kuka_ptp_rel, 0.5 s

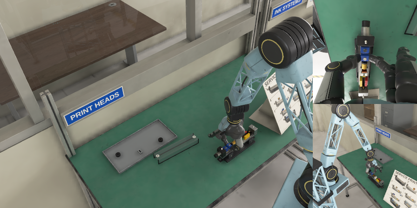R joints 4 23 -19 138 23 18 -23, 466 -155 72, 5 -2 -100, 94 -33 5, 17, tips 0 -21 175, 30 102 174, 0 19 177, -30 95 176. Torso joints 479. Base. Camera 107 789 1279, 47 -56 -68, -81 -57 -8

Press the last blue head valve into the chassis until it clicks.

PTP_REL {A1 1.23, A2 1.30, A3 1.37, A4 -0.12, A5 1.04, A6 -1.21, A7 -0.96}
GRIP(1.8)
